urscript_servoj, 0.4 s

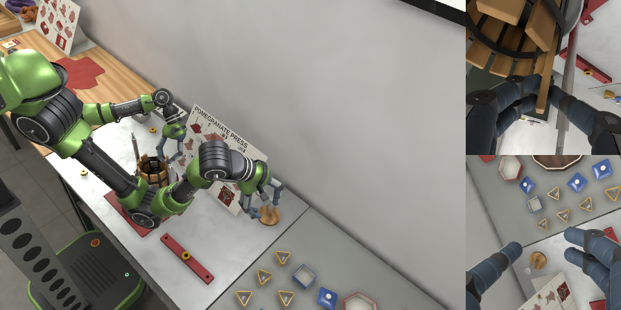R joints 65 32 121 24 -97 149, 354 -713 477, 14 -36 -92, -88 38 -28, 42, tips 0 -30 145, 12 29 147, -12 29 146. L joints -37 28 74 -135 80 -4, 416 -231 227, -64 -25 -73, 49 -86 -13, 3, tips 0 10 144, 12 -9 146, -12 -10 146. Torso joints 736. Base. Camera -144 -953 1291, 53 39 -75, 65 -76 6
servoj([1.1389, 0.5545, 2.1066, 0.4138, -1.6875, 2.6079]) # right
rq_move(170) # right
set_thumb([0.000, -0.030, 0.145]) # right
set_index([0.012, 0.029, 0.147]) # right
set_middle([-0.012, 0.029, 0.146]) # right
servoj([-0.6473, 0.4937, 1.2894, -2.3550, 1.4015, -0.0680]) # left
rq_move(250) # left
set_thumb([0.000, 0.010, 0.144]) # left
set_index([0.012, -0.009, 0.146]) # left
set_middle([-0.012, -0.010, 0.146]) # left
set_torso([0.736])
set_base([0.000, 0.000, 0.0000])

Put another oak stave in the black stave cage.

set_thumb([0.000, -0.031, 0.145]) # right
servoj([-0.6468, 0.4878, 1.1687, -2.3351, 1.3125, -0.1609]) # left
rq_move(255) # left
set_thumb([0.000, -0.003, 0.138]) # left
set_index([0.012, 0.005, 0.140]) # left
set_middle([-0.012, 0.003, 0.140]) # left
set_base([0.000, 0.000, -0.0002])
